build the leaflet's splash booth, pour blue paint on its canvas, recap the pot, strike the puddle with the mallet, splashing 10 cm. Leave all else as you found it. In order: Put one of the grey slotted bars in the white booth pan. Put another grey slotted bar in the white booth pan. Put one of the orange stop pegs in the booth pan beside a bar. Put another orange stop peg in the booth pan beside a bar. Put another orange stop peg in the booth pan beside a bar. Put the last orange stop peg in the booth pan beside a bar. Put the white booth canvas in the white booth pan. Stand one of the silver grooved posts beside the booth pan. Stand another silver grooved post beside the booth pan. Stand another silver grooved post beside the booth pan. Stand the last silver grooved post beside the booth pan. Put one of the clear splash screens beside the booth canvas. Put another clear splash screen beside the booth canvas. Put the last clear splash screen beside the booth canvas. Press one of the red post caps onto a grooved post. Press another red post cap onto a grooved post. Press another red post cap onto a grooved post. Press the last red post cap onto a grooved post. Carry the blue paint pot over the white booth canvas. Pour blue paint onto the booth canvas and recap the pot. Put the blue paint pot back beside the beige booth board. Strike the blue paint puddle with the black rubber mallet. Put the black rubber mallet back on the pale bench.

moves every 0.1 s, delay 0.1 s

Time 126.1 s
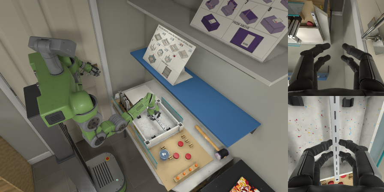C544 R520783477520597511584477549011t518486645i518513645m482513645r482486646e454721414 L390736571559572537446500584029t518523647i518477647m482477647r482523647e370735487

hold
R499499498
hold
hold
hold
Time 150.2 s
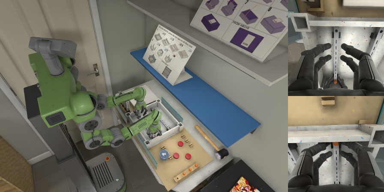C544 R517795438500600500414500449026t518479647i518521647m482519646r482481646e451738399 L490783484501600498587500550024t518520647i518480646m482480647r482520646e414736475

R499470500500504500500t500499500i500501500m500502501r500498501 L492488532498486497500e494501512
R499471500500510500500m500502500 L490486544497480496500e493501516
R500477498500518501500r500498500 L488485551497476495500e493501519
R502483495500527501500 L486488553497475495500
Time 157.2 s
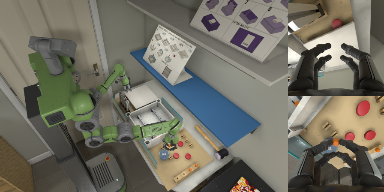C544 R541777406497600496599502489013t518485646i518514646m482506643r482493643e467714393 L462771550526597502490500600024t518520647i518480646m482480647r482520646e397736494

R467496547500489500500e481503513
R468498546501489500500e483504512
R468499546501489500500e485502512
R467500547501489500500e487501512
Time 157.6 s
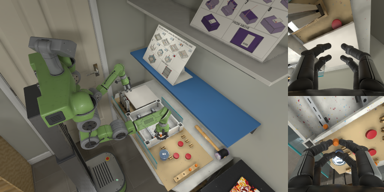C544 R527776426499600495600501505013t518485646i518514646m482506643r482493643e457715398 L462771550526597502490501600024t518520647i518480646m482480647r482520646e397736494

R467502546502489500500e488502512
R468504546502489501500e490502512
R468503546502489501500e493501514
R468504546502490500500
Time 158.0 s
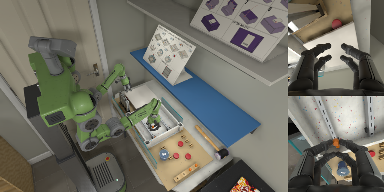C544 R514776446500600496598501521013t518485646i518514646m482506643r482493643e451716403 L462771550526597502490500600024t518520647i518480646m482480647r482520646e397736494

R469504546502490500500
R470503546502490500500
R470503546502490501500
R469504546502491501500
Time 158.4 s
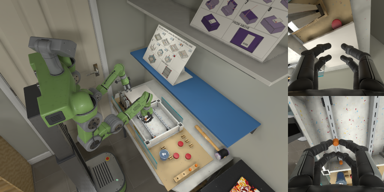C544 R501778467501600498593500536013t518485646i518514646m482506643r482493643e449716410 L462771550526597502490500600024t518520647i518480646m482480647r482520646e397736494

R470504545502491500500
R474507540502492500500
R479513532501493500500
R488520518
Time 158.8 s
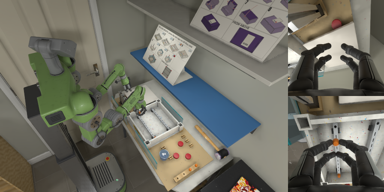C544 R488781486501600499588500547013t518485646i518514646m482506643r482493643e448715420 L462771550526597502490500600024t518520647i518480646m482480647r482520646e397736494

R496523505
R500516498
hold
R500500498501500500500
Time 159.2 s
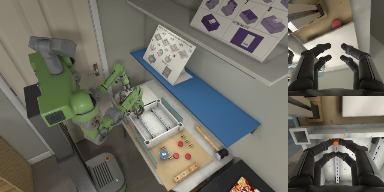C544 R485789491500600499586500550013t518485646i518514646m482506643r482493643e448717424 L462771550526597502490501600024t518520647i518480646m482480647r482520646e397736494

hold
hold
R501503499
R502506498
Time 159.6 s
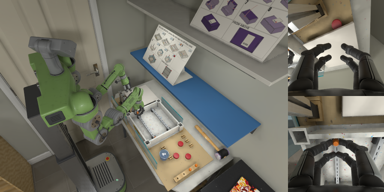C544 R485789491500600500586500550013t518485646i518514646m482506643r482493643e448717424 L462771550526596502490501600024t518520647i518480646m482480647r482520646e397736494

R501507498
R500508498
R499508499
R500507499
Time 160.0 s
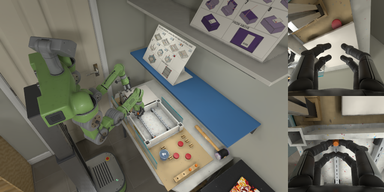C544 R486792491500600500586500550013t518485646i518514646m482506643r482493643e448718424 L462771550526597502490501600024t518520647i518480646m482480647r482520646e397736494

R500504499
R500501499
hold
hold
